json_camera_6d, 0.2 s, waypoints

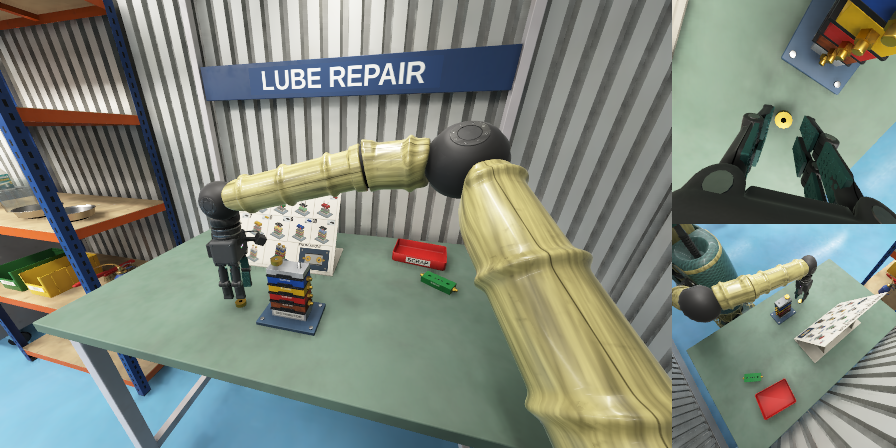R -256 162 585, 0 93 37, 2 37 -93, 37. Base. Camera 435, 0 -93 -38
{"arm": {"position": [-0.256, 0.162, 0.585], "rotation": [1.000, -0.008, 0.020, 0.022, 0.373, -0.928], "gripper": 0.037}, "base": [0.000, 0.000, 0.000]}

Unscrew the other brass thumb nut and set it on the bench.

{"arm": {"position": [-0.254, 0.133, 0.572], "rotation": [0.912, 0.155, -0.381, -0.411, 0.340, -0.846], "gripper": 0.037}, "base": [0.000, 0.000, 0.000]}
